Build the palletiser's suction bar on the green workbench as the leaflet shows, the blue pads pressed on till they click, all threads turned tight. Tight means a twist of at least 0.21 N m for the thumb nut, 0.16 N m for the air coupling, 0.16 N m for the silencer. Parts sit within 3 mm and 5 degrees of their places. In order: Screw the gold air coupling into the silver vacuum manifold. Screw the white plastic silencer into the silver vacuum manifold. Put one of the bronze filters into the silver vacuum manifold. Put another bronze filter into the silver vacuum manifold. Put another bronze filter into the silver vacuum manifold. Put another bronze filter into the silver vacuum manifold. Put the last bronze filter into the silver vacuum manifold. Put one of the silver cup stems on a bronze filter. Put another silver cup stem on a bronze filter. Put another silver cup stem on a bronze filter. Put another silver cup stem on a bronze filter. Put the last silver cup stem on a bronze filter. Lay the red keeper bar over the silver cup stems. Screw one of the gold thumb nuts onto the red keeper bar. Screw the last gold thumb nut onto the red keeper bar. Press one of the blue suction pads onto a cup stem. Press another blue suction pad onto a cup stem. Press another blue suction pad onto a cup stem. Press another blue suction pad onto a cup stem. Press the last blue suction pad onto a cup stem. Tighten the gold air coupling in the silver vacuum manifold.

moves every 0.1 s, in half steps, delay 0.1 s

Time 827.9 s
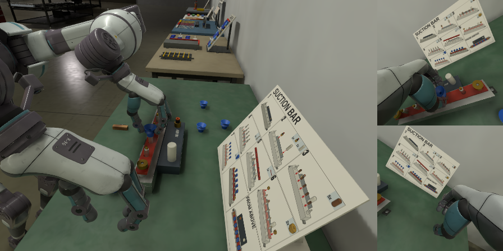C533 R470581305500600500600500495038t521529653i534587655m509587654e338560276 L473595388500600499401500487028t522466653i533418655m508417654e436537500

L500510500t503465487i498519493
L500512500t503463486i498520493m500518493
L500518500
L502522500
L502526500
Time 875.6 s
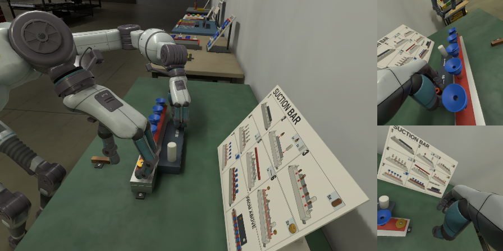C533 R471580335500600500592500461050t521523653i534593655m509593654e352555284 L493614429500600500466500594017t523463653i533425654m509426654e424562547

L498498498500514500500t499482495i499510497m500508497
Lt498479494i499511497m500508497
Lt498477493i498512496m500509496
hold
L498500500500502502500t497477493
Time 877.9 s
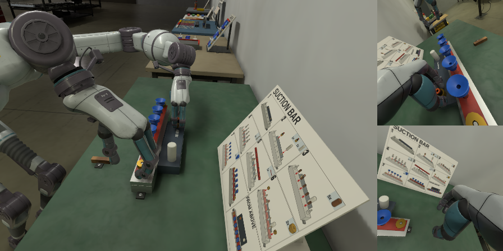C533 R471580335500600500592500461050t521523653i534593655m509593654e352556284 L493613429500600500486500599029t524469653i533419655m509419654e426564544

Lt498502500m500495500
L500498500500498500500
L500486500500496500500
L500470502500492500500m500501500
L499450508500486500500
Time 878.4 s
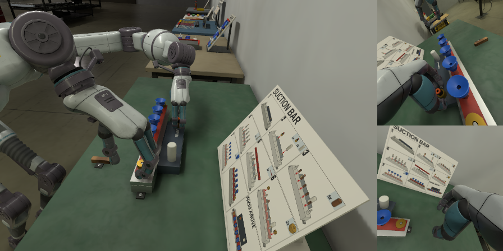C533 R471580335500600500592500461050t521523653i534593655m509593654e352556284 L493611429500600500484500599041t522473653i533412655m509411654e425563545

L496438522500482500500e484470522
L494434546500482500500e473470538
L490436569500482500500e462472552
L489444585500480500500
L488450589500480500500
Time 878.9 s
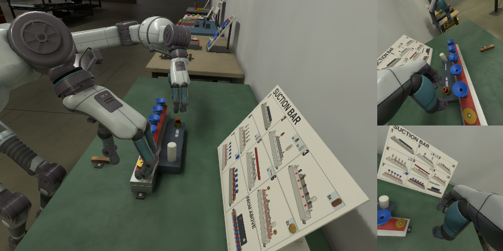C533 R471580334500600500592500461050t521523653i534593655m509593654e352556284 L491595440500600500468500595040t522472653i533412655m509412654e417556556

L488460591500480500500
L490462592500482500500
L489470587502482500500e450498552
L490476579502482502500e456496543
L491478565500480502500e461496536
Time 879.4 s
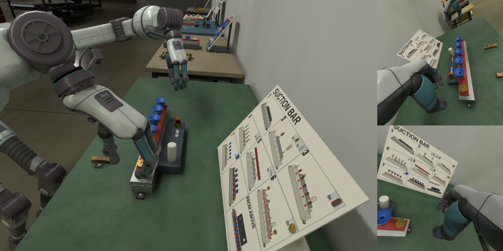C533 R471580335500600500592500461050t521523653i534593655m509593654e352556284 L488585464500600500451500587040t522473653i533412655m509412654e404556571

L493486552500482500500
L496488536502484500500
L498496522502488500500
L501498508
hold
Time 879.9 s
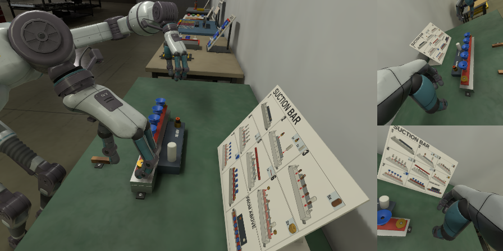C533 R471580335500600500592500461050t521523653i534593655m509593654e352556284 L487582475500600500440500580040t522473653i533412655m509412654e398556576

hold
L500500500
hold
hold
hold
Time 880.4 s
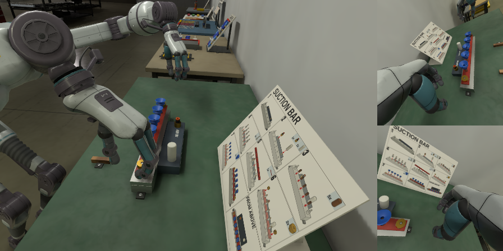C533 R471580335500600500592500461050t521523653i534593655m509593654e352556284 L487582475500600501440500580040t522472653i533412655m509412654e398556575

hold
hold
hold
hold
hold
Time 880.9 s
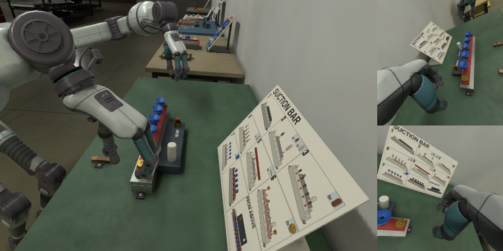C533 R471580335500600500592500461050t521523653i534593655m509593654e352556284 L487582475500600501440500580040t522472653i533412655m509412654e398556575

done
